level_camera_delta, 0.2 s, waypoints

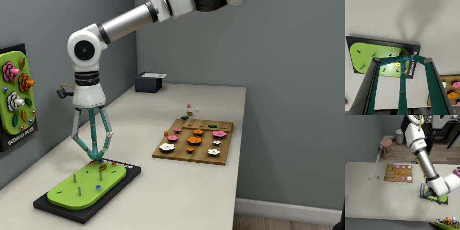R -214 421 824, 0 100 0, 74 0 67, 0, tips 0 -3 200, 5 4 199, -5 4 200. Base. Camera 1260, 0 35 94, 100 1 0

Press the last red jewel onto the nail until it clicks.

R491505495500500500506t500512495i486491494m515490493 B500500500
